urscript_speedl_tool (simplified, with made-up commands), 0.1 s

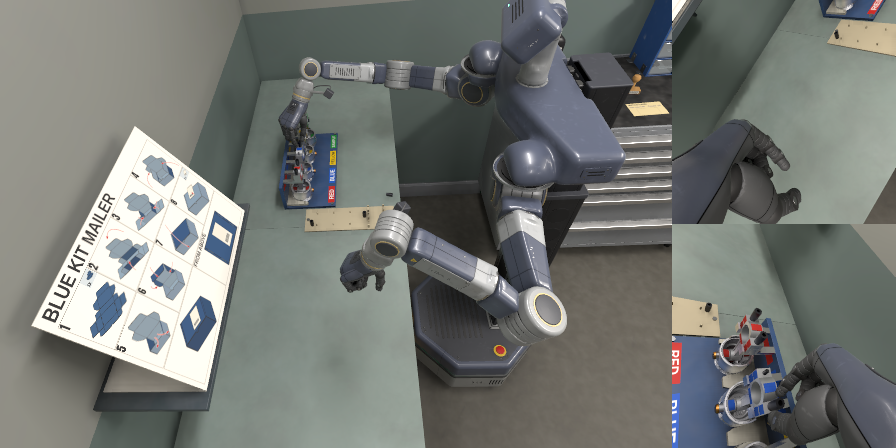R -211 917 1138, 0 100 0, -65 0 -76, 8, tips 14 30 125, 17 62 127, 7 45 72, -10 41 65, -21 40 57. L 2 833 508, 24 96 -11, 87 -26 -42, 12, tips 15 -27 124, 15 -65 125, 7 -43 74, -10 -40 66, -22 -39 60. Base. Camera 1074, -7 77 64, 100 9 0

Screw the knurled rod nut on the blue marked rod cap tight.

right: speedl(in_tool([0.000, 0.000, 0.000, 0.00, 0.00, 0.00]), a=5)
right: rq_move(250)
right: set_thumb([-0.030, 0.024, 0.000])
right: set_index([0.022, -0.024, 0.000])
right: set_middle([0.000, 0.000, 0.000])
right: set_ring([0.000, 0.000, 0.000])
right: set_little([0.000, 0.000, 0.000])
left: speedl(in_tool([0.000, 0.000, 0.000, 0.00, 0.00, 0.00]), a=5)
left: rq_move(224)
left: set_thumb([0.000, 0.000, 0.000])
left: set_index([0.000, 0.000, 0.000])
left: set_middle([0.000, 0.000, 0.000])
left: set_ring([0.000, 0.000, 0.000])
left: set_little([0.000, 0.000, 0.000])
set_base([0.000, 0.000, 0.00])
